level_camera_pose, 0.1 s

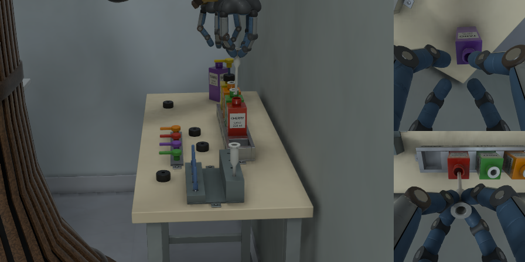R 108 368 1702, 0 100 0, 68 1 73, 13, tips 0 -14 179, 17 0 178, 0 19 178, -16 0 179. L 76 433 2155, 0 100 -1, -99 0 13, 40, tips 0 30 179, 30 0 179, 0 -30 179, -30 0 179. Base. Camera 656, 0 34 94, 100 1 0
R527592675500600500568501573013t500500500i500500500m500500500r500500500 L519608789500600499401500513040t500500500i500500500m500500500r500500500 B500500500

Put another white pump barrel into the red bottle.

R527592676500600500568500573000t500511494i485500491m500485492r514501492 L518614794500600500401500510040t500501500i501500500
